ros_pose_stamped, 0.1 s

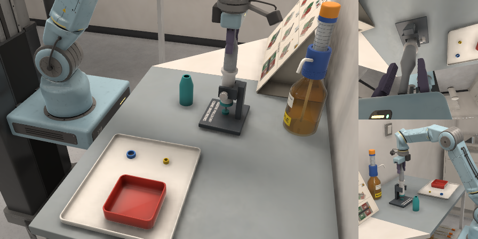R 574 -68 216, 1 0 -100, -4 -100 0, 45. Camera 664 -800 544, -22 78 -59, 96 28 0
pose: {position: {x: 0.5742, y: -0.0685, z: 0.2160}, orientation: {x: 1.000, y: -0.021, z: 0.003, w: 0.002}}
gripper: {position: 0.0454}

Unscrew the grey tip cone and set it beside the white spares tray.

pose: {position: {x: 0.5729, y: -0.0679, z: 0.2160}, orientation: {x: 0.997, y: -0.073, z: 0.003, w: 0.002}}
